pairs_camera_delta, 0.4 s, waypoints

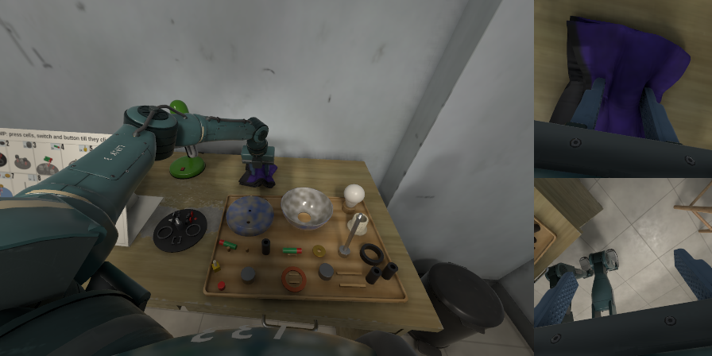R 482 123 177, 1 76 65, 84 34 -41, 110. L -26 -24 785, 4 58 82, 99 6 -9, 40. Base. Head 28 40. Camera 509, 0 -77 -64

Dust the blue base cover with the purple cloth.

R: position x=+0 y=+0 z=+1 | L: position x=-1 y=+4 z=+2 rotation rx=-0.5 ry=-0.3 rz=+0.4 grip=-8 | base forward=+0 left=+0 turn_left=+0.0
